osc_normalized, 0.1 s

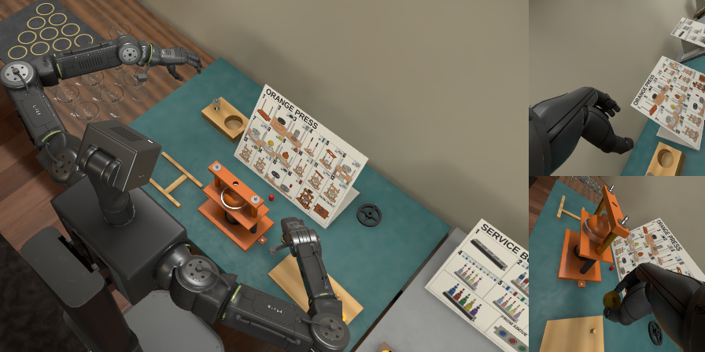R 443 -205 165, 0 0 -100, 61 79 0, 14, tips 13 20 104, 13 56 105, 6 37 53, -9 35 47, -18 35 42. L 560 312 376, 35 -25 -90, -74 52 -43, 48, tips 12 -9 105, 17 -70 106, 3 -70 106, -11 -70 102, -23 -72 92. Base. Camera -141 -567 1622, 41 32 -85, 68 -73 5

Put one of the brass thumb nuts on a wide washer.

[0.026, 0.075, 0.120, 0.000, 0.000, 0.000, 1.00, 0.000, 0.000, 0.000, 0.000, 0.000, 0.000, 0.000, 0.000, 0.000, 0.000, 0.000, 0.000, 0.000, 0.000, 0.000, 0.000, 0.000, 0.000, 0.000, 0.000, 0.000, -0.19, 0.000, 0.000, 0.000, 0.000, 0.000, 0.000, 0.000, 0.000, 0.000, 0.000, 0.000, 0.000, 0.000, 0.000, 0.000, 0.000, 0.000, 0.000]
